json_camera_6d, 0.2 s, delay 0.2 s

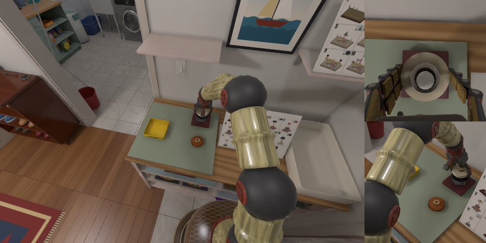R 145 -73 1072, 6 27 96, 99 12 -9, 85. Camera 1768, 0 -60 -80
{"arm": {"position": [0.145, -0.073, 1.072], "rotation": [0.137, -0.955, 0.262, 0.989, 0.116, -0.093], "gripper": 0.085}}

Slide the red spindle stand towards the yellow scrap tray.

{"arm": {"position": [0.143, -0.083, 1.056], "rotation": [0.137, -0.958, 0.253, 0.989, 0.118, -0.090], "gripper": 0.070}}
